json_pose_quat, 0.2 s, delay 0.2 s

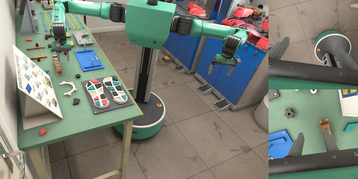R 498 -460 990, 0 0 -100, 54 -84 0, 45. L 345 526 1054, 0 0 -100, 29 -96 0, 110. Base. Camera 1475 225 1700, -76 -15 -63, -27 96 9
{"right": {"position": [0.498, -0.460, 0.990], "rotation": [0.001, -0.959, -0.283, 0.000], "gripper": 0.045}, "left": {"position": [0.345, 0.526, 1.054], "rotation": [0.001, -0.989, -0.149, 0.001], "gripper": 0.110}, "base": [0.000, 0.000, 0.000]}

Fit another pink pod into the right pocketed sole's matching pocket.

{"right": {"position": [0.494, -0.544, 0.990], "rotation": [0.003, -1.000, 0.031, 0.000]}, "left": {"position": [0.346, 0.526, 1.054]}}
